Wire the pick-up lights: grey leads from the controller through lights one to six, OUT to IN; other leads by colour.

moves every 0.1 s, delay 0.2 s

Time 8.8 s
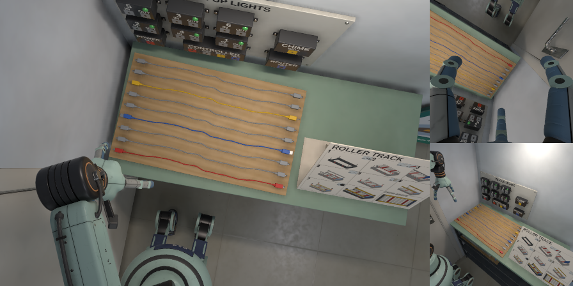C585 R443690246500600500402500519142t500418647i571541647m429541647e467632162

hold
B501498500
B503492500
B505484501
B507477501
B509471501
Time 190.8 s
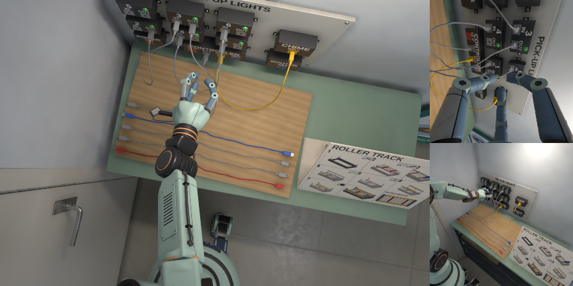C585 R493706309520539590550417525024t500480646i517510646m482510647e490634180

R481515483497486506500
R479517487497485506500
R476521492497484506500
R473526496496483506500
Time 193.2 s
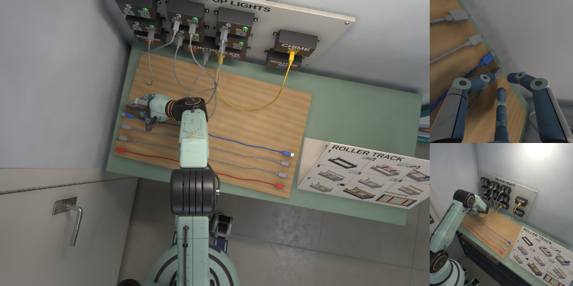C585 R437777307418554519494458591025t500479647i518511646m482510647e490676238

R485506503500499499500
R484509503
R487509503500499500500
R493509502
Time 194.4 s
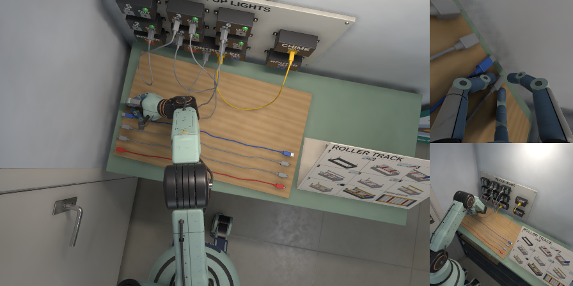C585 R430782308418555518492458590025t500480647i518511646m482510647e486680241

hold
Rt500498500
Rt500504500i496498500m504498500
R500501500
R500502500i496498500m504497500
Rt500505500i496497500m504497500
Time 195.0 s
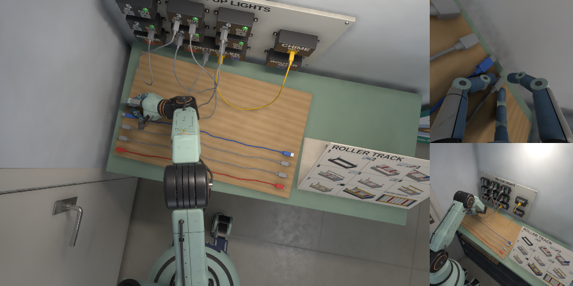C585 R430782308418555518492458590024t500480646i517510646m483510647e486681241

Rt500499500i496497500m500499500
Rt500505498i494496497m508495496
Rt500510494i488493492m514491491
Rt500507496i494497495m510494494
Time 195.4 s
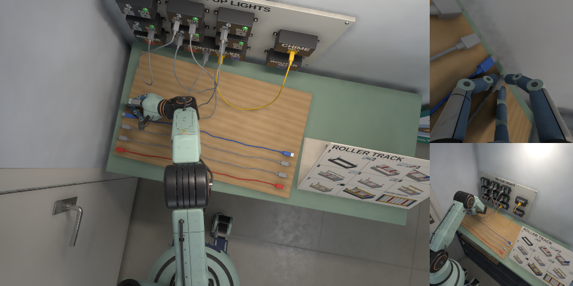C585 R430783308418555518492458590015t500484647i513507647m486509647e486681241

R501497500t500508497i496498498m508493496
R504491499t500508497m507490495
R506485498t500510496i497498499m509489494
R508478497500501501500t500511495i495497497m511487492
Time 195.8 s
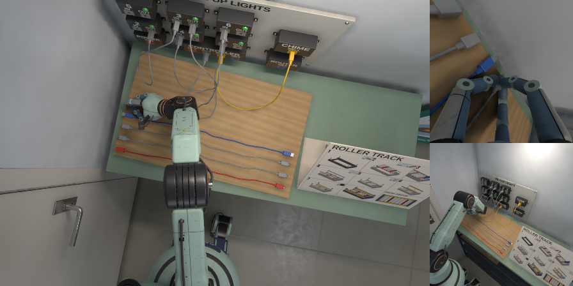C585 R430782308418555518492458590007t500485645i505503641m490510645e486681241

R508473495501504502500
R506470492503509504500m511486492
R505467490505513506500
R504466488506515506500
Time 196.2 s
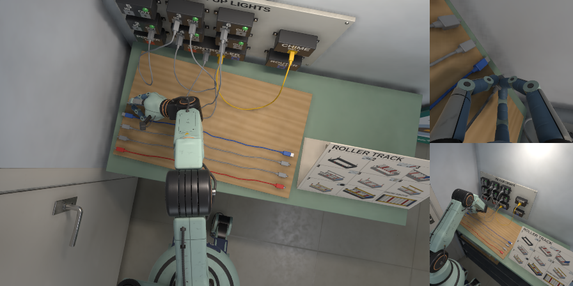C585 R433773307418554521495458590005t500486646i504502641m489509646e488673237

R503465488507516505500
R502465488507516505500t500512494i497499498m511486491
R502466489507516504500
R502466492507517503500m510485492
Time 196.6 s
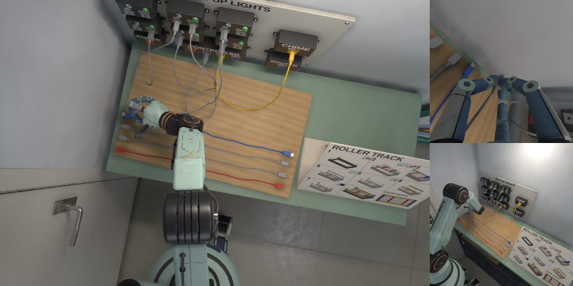C585 R435760303420545540516451586005t500486646i503502641m489509646e488659225

R503466496507517502500
R503468500506517501500
R504469504506518500500i499499499m510484491
R505471508505518500500
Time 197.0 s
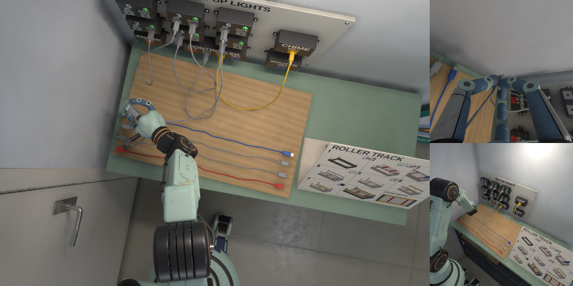C585 R437743300433535566541443571005t500486646i503502641m489508646e486648212

R506472512505518499500i500499500
R507473517504518498500t500513493i499499500m512484490
R508474521502518497500t500515492i497498498m514482488
R508476526501519496500t500516491i495497497m515481487
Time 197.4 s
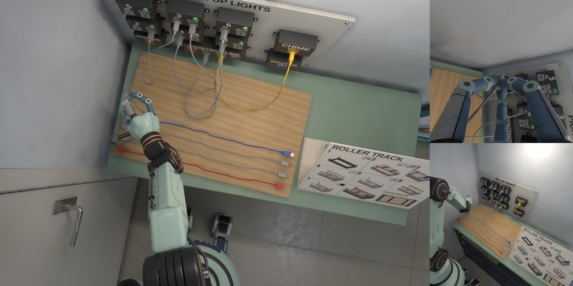C585 R439730304454529584557437553005t500486646i503502640m488508646e484642201

R509477529501519496500t500517490i494496496m516480485
R509479532499518496500i495497497
R509479534498518496500t500516491
R508479535497518497500
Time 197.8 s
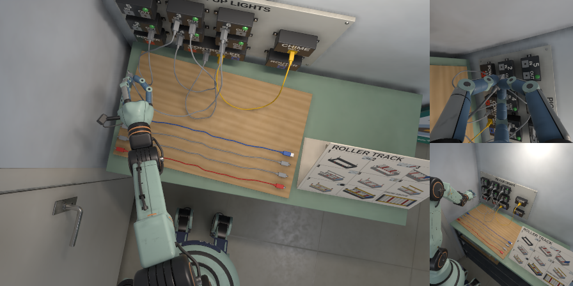C585 R444719315480528594565432534004t500486646i502501640m488508646e481641198

R508482535497518497500
R508486535496518496500i497498498
R508492535495517497500
R506497532495515498500
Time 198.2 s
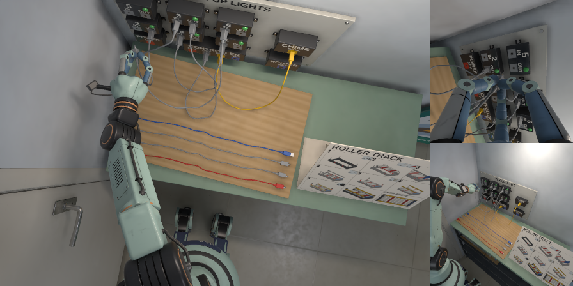C585 R449710330507533594569430519004t500486646i502501640m488507646e476644204

R505501527496513498500
R504503521497510499500t499515492i500500501m514481488
R503503515498506499500t499514493i503501502m512483489
Rt499512494i504502503m511485491
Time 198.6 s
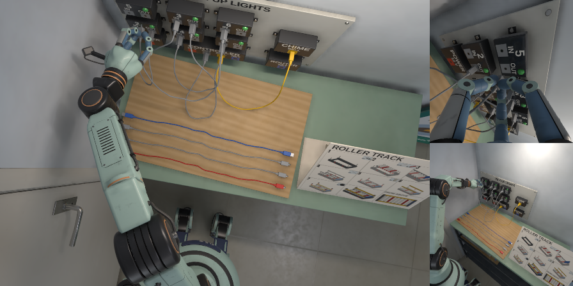C585 R452709344530539587569428509004t500486646i502501640m488507646e469653215

R501500501500501500500m512484490
Ri498499498m511488492
Rt500509495i499500499m509491494
hold
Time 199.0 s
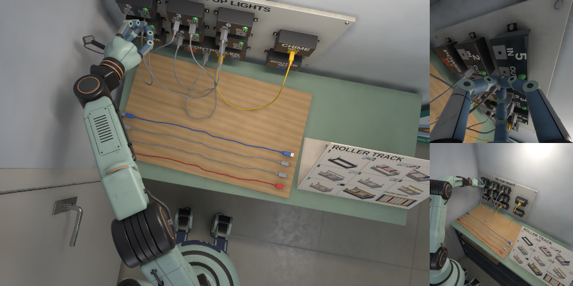C585 R453710347535541584569428506006t500486646i505503643m488508646e467657220

Rt500509496
Ri503502502m507488494
hold
Ri501500500m508489494
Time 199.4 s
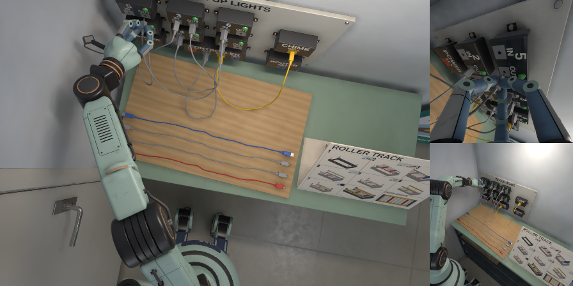C585 R453710347535541584569428506006t500486646i504502641m488509646e467657220

hold
hold
R500500501499500500500
R500499502497501500500
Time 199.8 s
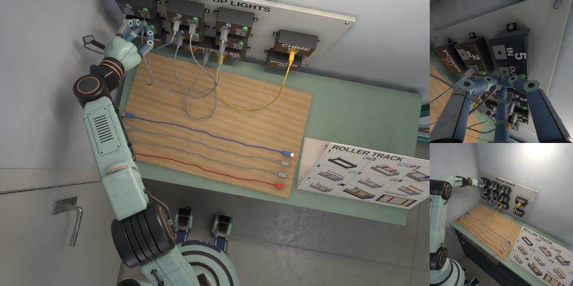C585 R453710347535541584569428506007t500486646i505503642m488508646e467657220

R500499503496502501500
R500500503495502501500
R500500503496501501500
R500499504498501501500
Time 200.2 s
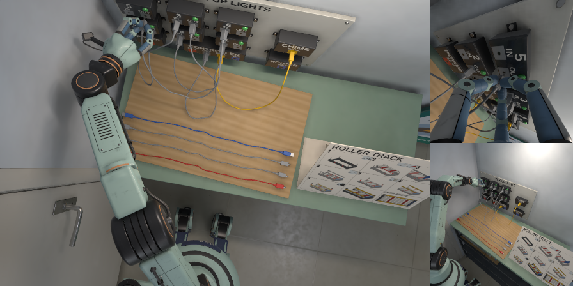C585 R453709348536544582570429508007t500486646i505503642m488508646e467658220

R501500503
R501500503
R501500503
R500500503
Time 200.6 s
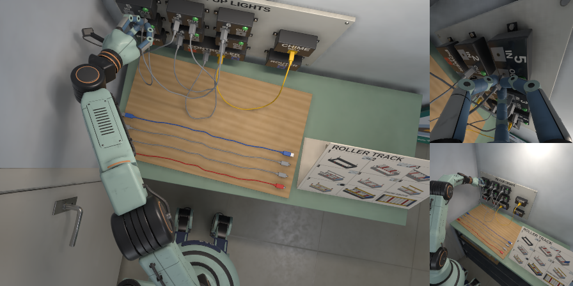C585 R453710350537548580571430509007t500486646i505503642m488508646e466660222

hold
Rt500511494i497499498m509488493
Rt500512494i495497498m511487492
Rt500514493i493497496m513485490
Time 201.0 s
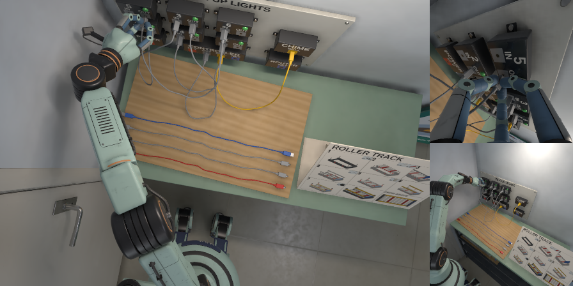C585 R453710350537548580571430509007t500486646i505503642m488508646e466661223

R501500502t500515492i492496495m516483488
R501500503499499500500t500517491i492495494m518482486
R502501505498498500500
R502501506i493496495m518482486
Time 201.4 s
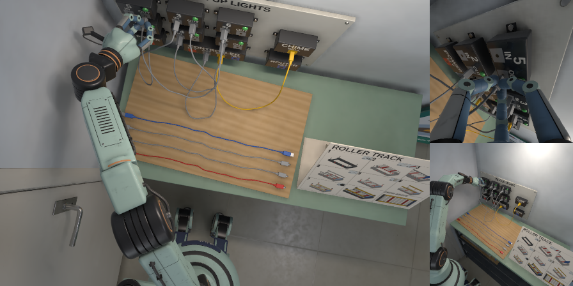C585 R453710350537548580571430510004t500486646i502501640m488508646e466661223

R502502506
R502502506
R502502507
R503502508
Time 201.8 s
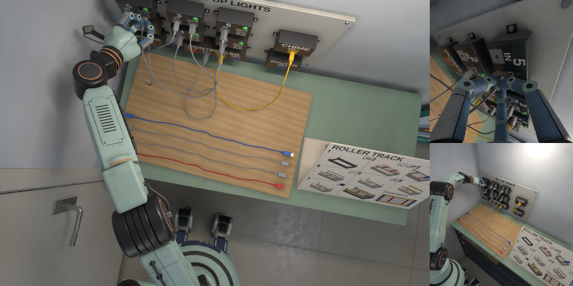C585 R453710351535549580570430512004t500486646i502501640m487507646e466661223

R503503508
R503503508
hold
Rt499517491i495497497
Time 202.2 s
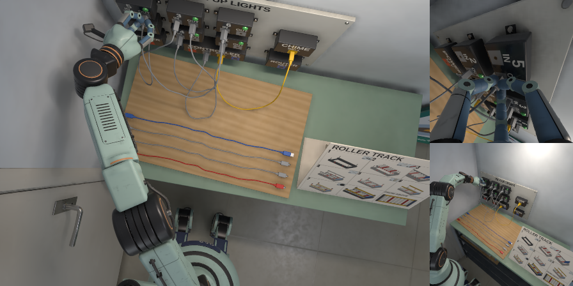C585 R454710352535549579571430512004t500486646i501501639m487507646e466662224

hold
hold
hold
hold
hold
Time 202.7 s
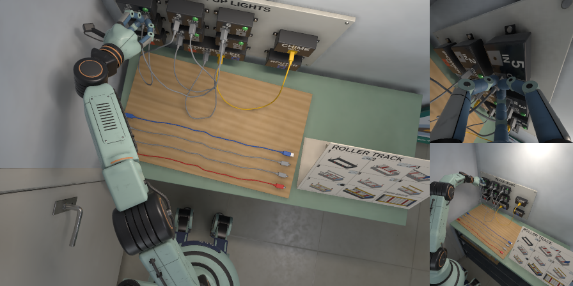C585 R454709352535549580571430512004t500486646i501501640m487507646e466662224

R501501501
R500500498
hold
R500500499t499514492i498499498m515484488
Rt499512494i501501501m512485491
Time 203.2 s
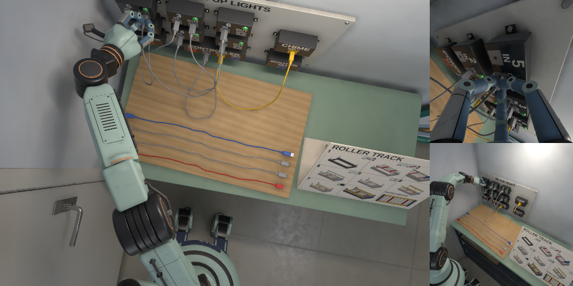C585 R454709352535549580570430512004t500486646i502501640m488507646e466661224

Rt499514493i500501500m513485490
Rt499511494i499500499m512490492
Rt500504499i499500500m504495498
R500499500t500499500i501500500m499500500
R498497497t500496500i503501500m497501500
R497496493t500495499i505502500m496502499
R495493487
R492492481t500498500i504502501
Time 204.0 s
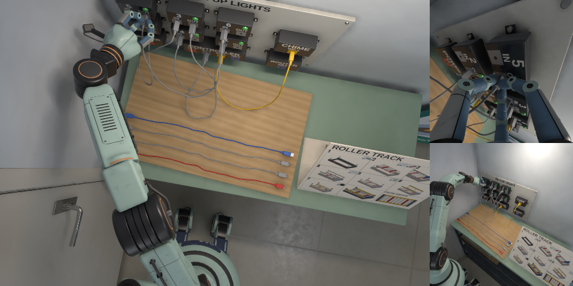C585 R453709352535549580571430512008t500484646i503502640m486509647e466661223

R491491475i507504504m498500501
R493492470500501500500t500499501i509505505
R502495467500506501500i509505505
R514500465500511502500i506504503
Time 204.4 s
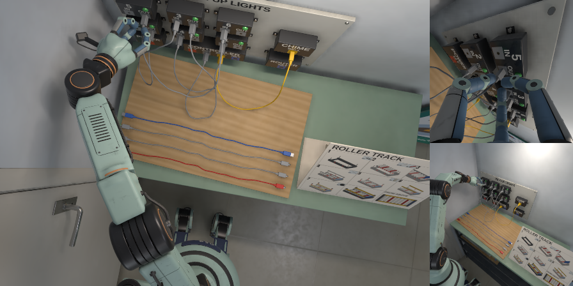C585 R450706344535549580570430512016t500480646i508504641m483511646e467655217

R523505463500514503500i504503502
R528507461500517504500
R532510462501518504500
R534514465501518503500
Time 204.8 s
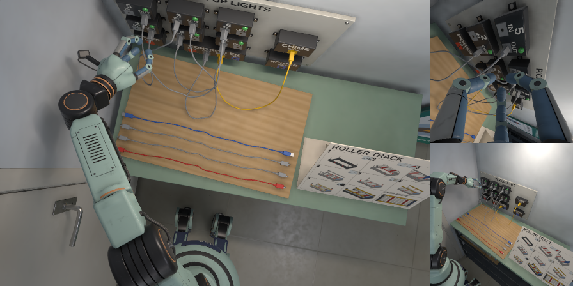C585 R454705331542549576573431504024t500479646i516509646m482510647e469648209

R536518468501518503500
R537521471501517503500
R538522474501517503500
R538524477501516502500
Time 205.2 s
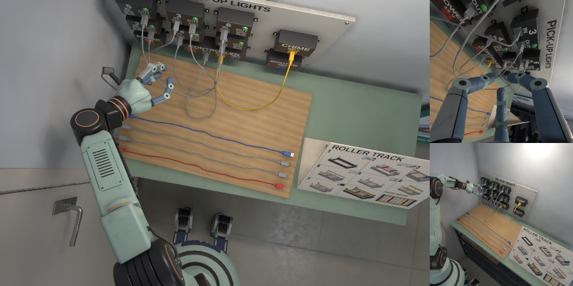C585 R470711312559550563574436481025t500479647i518510647m482510647e473644203

R540527480501516502500
R539527482502516502500
R539527481502516502500
R540527481502516502500
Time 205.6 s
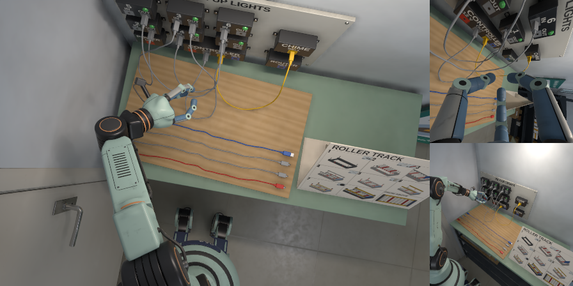C585 R487721302571551549570440462025t500479647i518510647m482510647e476644204

R540527482502516502500
R539527482502516502500
R539527481503516502500
R539526482503515502500
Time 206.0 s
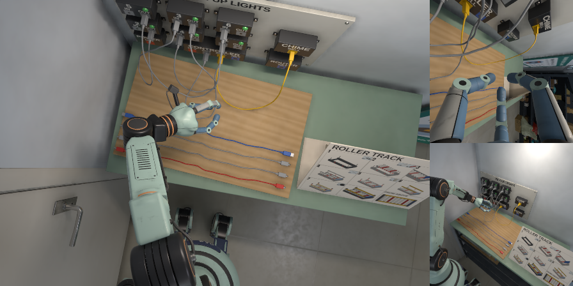C585 R503731294578552535562443446025t500479647i518510647m482510647e479646208

R539527482503515501500
R540527481503516501500
R539527482503516501500
R539526482503515501500
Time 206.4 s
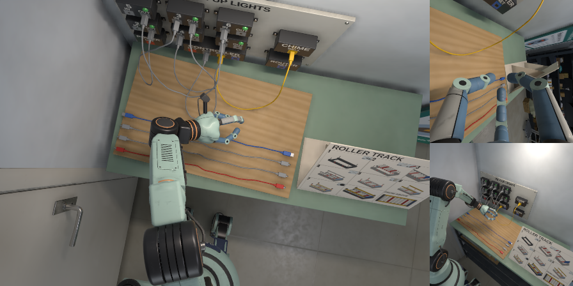C585 R523745284583553517547448429025t500479647i518510647m482510647e483649214

R539526482503515501500
R540527482503515501500
R539527483503515500500
R538527483503515500500
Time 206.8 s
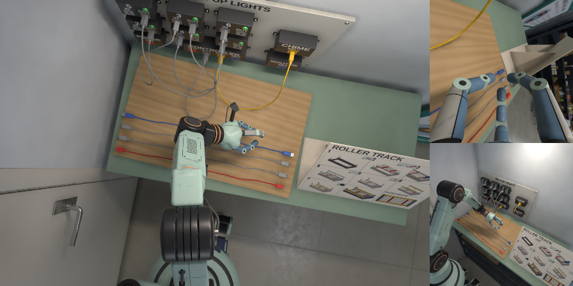C585 R540756276584554499529452417025t500479647i518510647m482510647e490655221

R533526486503513500500
R526525489502511500500
R519521493502509500500
R513517496502507500500
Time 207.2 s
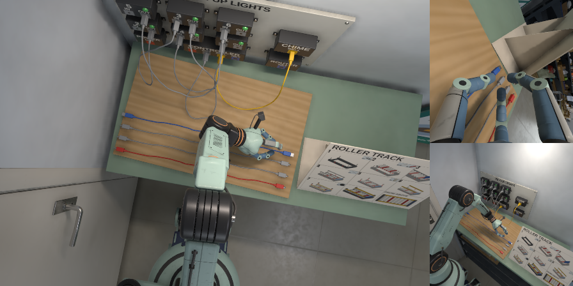C585 R555767269583554485512456411025t500479647i518510647m482510647e498663228

R507510498
R502503500500501500500
hold
hold
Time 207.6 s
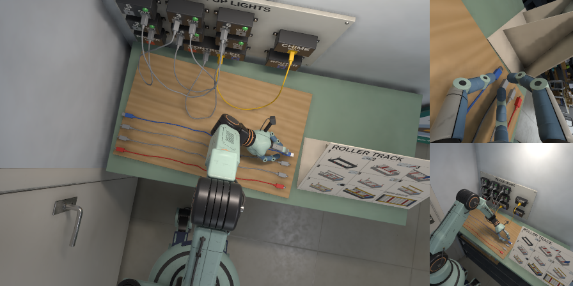C585 R563776266580555476501458409025t500479647i518510647m482510647e503669232

R507504498
R514508495
R515511494
R511511496
